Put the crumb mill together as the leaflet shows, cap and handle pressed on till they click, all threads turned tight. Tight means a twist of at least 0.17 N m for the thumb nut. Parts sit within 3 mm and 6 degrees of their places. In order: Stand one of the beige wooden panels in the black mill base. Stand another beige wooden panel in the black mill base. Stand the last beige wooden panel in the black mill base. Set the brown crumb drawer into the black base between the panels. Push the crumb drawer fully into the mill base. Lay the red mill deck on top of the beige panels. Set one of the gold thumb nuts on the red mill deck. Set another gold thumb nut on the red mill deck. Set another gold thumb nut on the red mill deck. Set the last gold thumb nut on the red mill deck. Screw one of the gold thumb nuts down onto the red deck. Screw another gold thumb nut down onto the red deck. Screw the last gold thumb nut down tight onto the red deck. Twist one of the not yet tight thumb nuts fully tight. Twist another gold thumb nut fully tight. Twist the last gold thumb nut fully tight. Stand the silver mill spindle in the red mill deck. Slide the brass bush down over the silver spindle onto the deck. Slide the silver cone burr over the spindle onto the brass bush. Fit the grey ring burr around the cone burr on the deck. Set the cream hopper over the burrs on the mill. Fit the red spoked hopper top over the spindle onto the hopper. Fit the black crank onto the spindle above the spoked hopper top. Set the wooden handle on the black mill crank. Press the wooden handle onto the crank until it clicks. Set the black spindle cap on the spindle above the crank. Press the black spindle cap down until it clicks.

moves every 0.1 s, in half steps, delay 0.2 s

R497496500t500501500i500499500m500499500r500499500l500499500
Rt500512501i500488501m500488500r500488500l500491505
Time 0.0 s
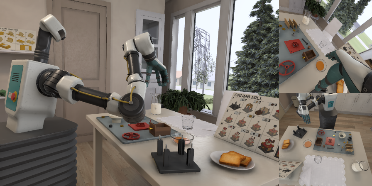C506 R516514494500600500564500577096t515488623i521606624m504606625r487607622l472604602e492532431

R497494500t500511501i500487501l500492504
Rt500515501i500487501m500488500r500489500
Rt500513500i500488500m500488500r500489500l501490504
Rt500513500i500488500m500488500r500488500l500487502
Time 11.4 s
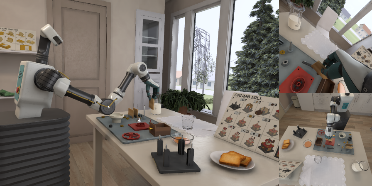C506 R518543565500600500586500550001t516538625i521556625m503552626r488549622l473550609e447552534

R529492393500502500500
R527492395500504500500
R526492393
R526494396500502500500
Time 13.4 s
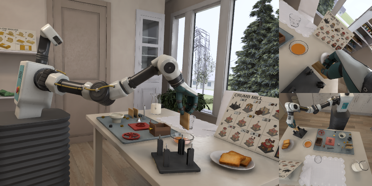C506 R548540458500600501591500541001t515537625i521556625m504552625r488549621l473550609e457523467

R500554483
R495538497
R493518503
hold
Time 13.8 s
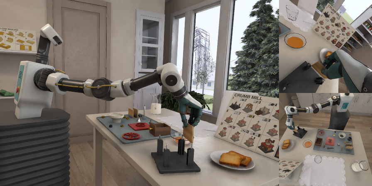C506 R551552449500600500591500541001t515537625i521556625m504552625r488549621l473550609e458519469

hold
hold
R492496501
R492498501499504502500
R490500503500508507500
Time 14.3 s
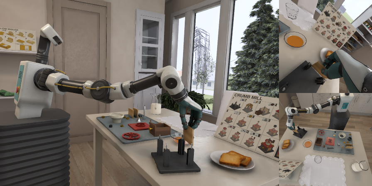C506 R551554449500600500591500541001t515537625i521556625m504552625r488549621l473550609e458521468

R490500508500508507500
R491496509499504504500
Rr500500501
hold
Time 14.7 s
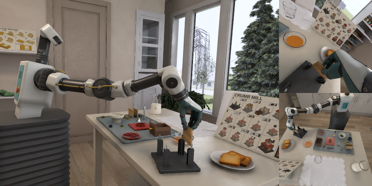C506 R551554450496600500593504537001t515537625i521556625m504552625r488549621l473550609e459519471

hold
Rr500498499
hold
R490500503498502499500
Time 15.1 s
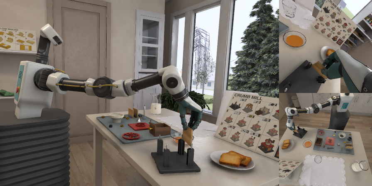C506 R551554450495600499593505537001t515537625i521556625m504552625r487550623l473550609e459518472

R489506505
R488510504498502499500
R490506503
R492502501
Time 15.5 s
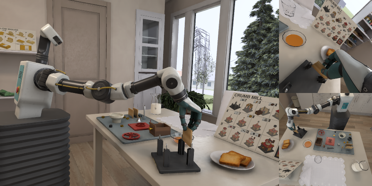C506 R550556450496600498593505536001t515537625i521556625m504552625r487549622l473550609e458522470

R493498503
hold
hold
hold
